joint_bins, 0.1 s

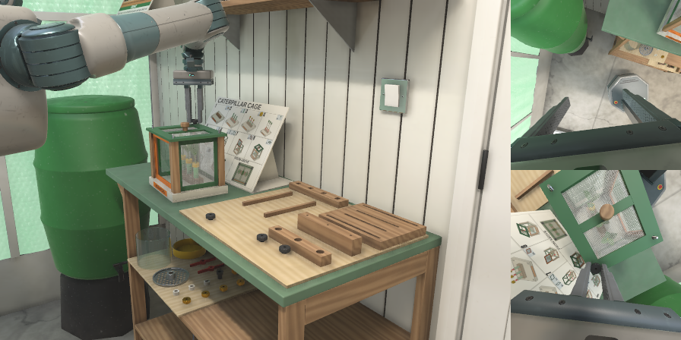R joints 104 9 -112 64 -69 79 25, 730 -38 213, 0 0 -100, -42 91 0, 24. L joints 110 78 -83 128 -69 108 -127, 397 420 338, 0 0 -100, 0 -100 0, 128. Torso joints 782. Base. Camera -484 -1012 456, 83 50 -26, 52 -86 0

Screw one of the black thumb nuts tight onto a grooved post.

131 127 122 129 133 124 170 0 128 128 128 128 128 128 128 255 128 128 128 128
